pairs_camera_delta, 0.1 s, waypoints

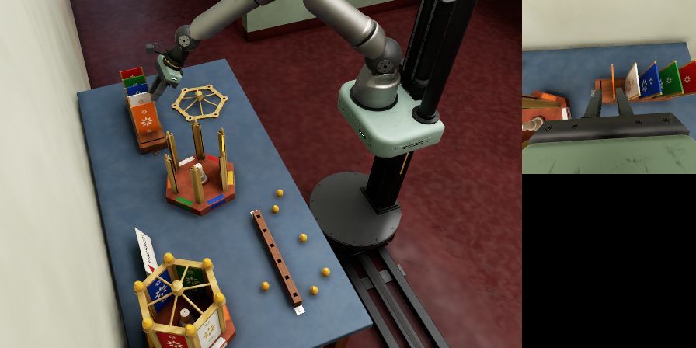R -349 -263 1527, -57 67 47, -38 -72 57, 26. Camera 1202, 0 -64 -76

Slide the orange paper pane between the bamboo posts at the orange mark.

position x=-8 y=-2 z=+9 rotation rx=-0.5 ry=+0.2 rz=+1.2
